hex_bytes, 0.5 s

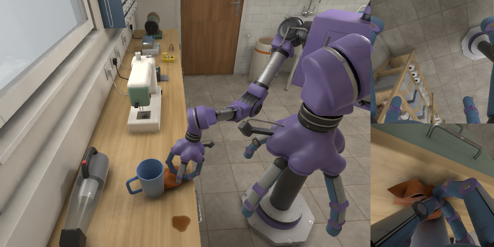R -24 732 548, -26 94 -24, -23 -30 -92, 0, tips 0 13 171, 15 0 172, 1 31 175, -17 0 168. L 216 407 279, 0 100 0, -52 0 85, 195, tips 0 110 179, 110 0 179, 0 -110 179, -110 0 179. Camera 748, -1 64 77, 100 1 0

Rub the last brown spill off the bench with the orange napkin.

A2BB9B8BA73A7F773FFFF8008008008008008008008008008008008007FC7FC8008008007FE000800800800800800800800800800800800800
